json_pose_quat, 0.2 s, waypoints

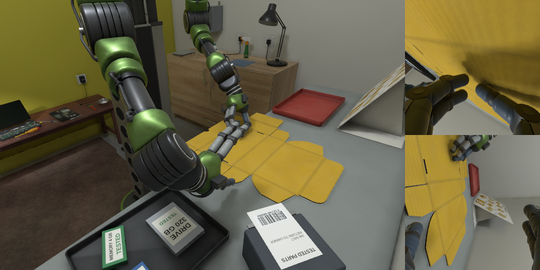R 541 -182 106, -5 98 -19, -1 19 98, 126, tips 0 -76 145, 12 74 147, -12 74 147. L 406 35 22, 51 -62 -60, 40 79 -47, 9, tips 0 13 145, 12 -13 146, -12 -13 146. Base. Camera 794 -556 435, -59 62 -52, 74 68 -3
{"right": {"position": [0.541, -0.182, 0.106], "rotation": [0.015, 0.020, -0.770, -0.638], "gripper": 0.126, "thumb": [0.000, -0.076, 0.145], "index": [0.012, 0.074, 0.147], "middle": [-0.012, 0.074, 0.147]}, "left": {"position": [0.406, 0.035, 0.022], "rotation": [0.329, 0.113, 0.886, -0.307], "gripper": 0.009, "thumb": [0.000, 0.013, 0.145], "index": [0.012, -0.013, 0.146], "middle": [-0.012, -0.013, 0.146]}, "base": [0.000, 0.000, 0.000]}

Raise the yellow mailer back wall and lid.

{"right": {"position": [0.542, -0.182, 0.105], "rotation": [0.016, 0.020, -0.770, -0.638]}, "left": {"position": [0.407, 0.034, 0.026], "rotation": [0.324, 0.112, 0.888, -0.306], "gripper": 0.035, "thumb": [0.000, 0.039, 0.150]}}
